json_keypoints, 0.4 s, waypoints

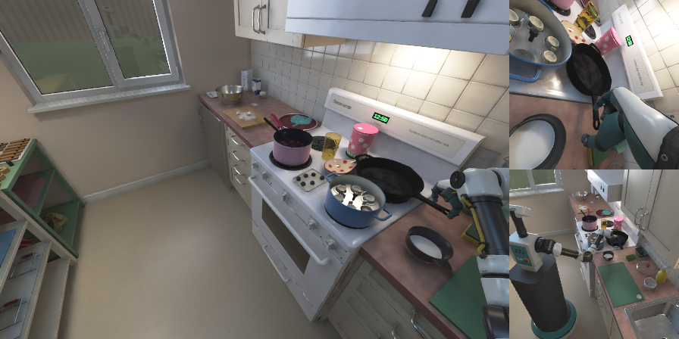R 534 -594 1069, 0 -26 -97, 100 -1 0, 35, tips 15 13 124, 15 81 125, 7 44 74, -10 40 66, -21 39 59. Base. Head 2 38. Camera 82 2 1564, 78 3 -62, 3 -100 0
{"arm": {"points": [534.3, -563.3, 1184.6, 506.5, -594.2, 1068.8, 561.1, -594.5, 1068.6], "thumb": [14.7, 12.8, 124.3], "index": [15.0, 81.3, 125.3], "middle": [6.6, 43.5, 74.4], "ring": [-9.9, 40.4, 66.2], "little": [-21.3, 39.3, 59.2]}, "base": [0.0, 0.0, 0.000], "head": [0.035, 0.664]}

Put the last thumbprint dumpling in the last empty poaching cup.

{"arm": {"points": [531.8, -567.2, 1183.8, 503.7, -597.9, 1067.9, 558.7, -598.1, 1067.7], "thumb": [14.8, 12.5, 124.3], "index": [15.1, 81.4, 125.3], "middle": [6.6, 43.5, 73.6], "ring": [-10.0, 40.6, 66.2], "little": [-21.1, 39.2, 59.2]}, "base": [-29.0, -44.2, -0.131]}
